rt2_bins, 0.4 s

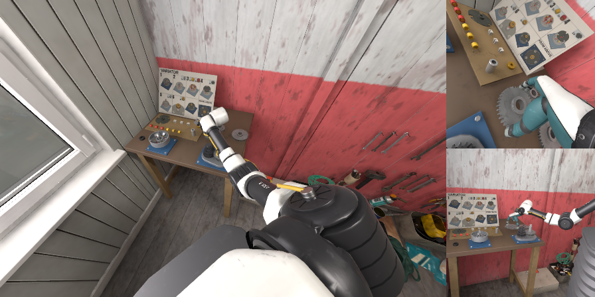R 622 -396 883, 1 -1 -100, 93 -36 2, 91, tips 16 -9 123, 24 97 126, 6 97 126, -10 41 57, -22 41 52. Base. Head -36 48. Camera 64 -52 1490, 53 -40 -75, -59 -80 1

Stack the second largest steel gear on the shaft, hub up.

0 77 144 177 129 129 114 52 128 128 128 128 128 128 128 128 128 128 128 128 128 128 128 128 128 128 128 128
